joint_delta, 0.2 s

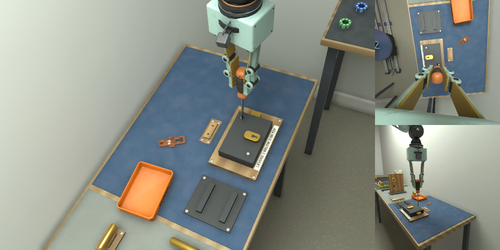R joints 16 47 69 0 64 88, 946 -252 230, 0 1 -100, 97 -24 0, 32. Torso joints 146. Camera 683 345 990, 35 -46 -82, -88 -45 -13

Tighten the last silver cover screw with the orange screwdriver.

R482471558500472432468
